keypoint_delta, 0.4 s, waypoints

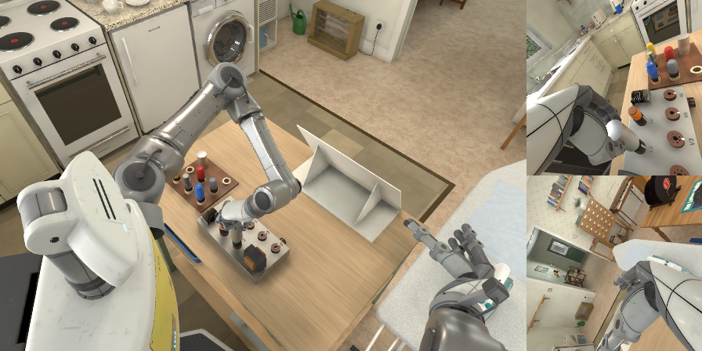R 304 512 317, -16 10 98, 89 44 10, 104, tips 9 -10 133, 25 112 135, 7 113 135, -11 113 131. L -74 946 591, 0 100 1, 98 0 -19, 29, tips 15 -29 133, 26 -74 135, 7 -74 135, -11 -47 60. Camera 1116, 1 76 64, 100 -1 0

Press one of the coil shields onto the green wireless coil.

R500500500 L500547500486500503515500497t503461483i497520493m499521491r500500500
